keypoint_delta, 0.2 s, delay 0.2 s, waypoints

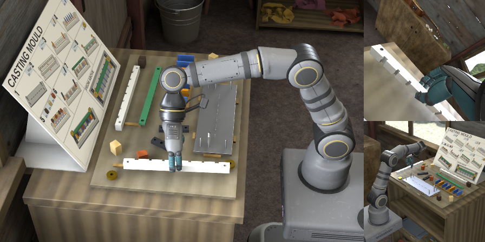R -23 1053 955, 0 100 0, -8 0 -100, 12, tips 13 26 104, 20 50 105, 6 51 105. Base. Camera 1112, -1 69 73, 100 1 0

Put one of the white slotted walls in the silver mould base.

R501476504499500488501500511t502516495i498491497m499494498 B501500499
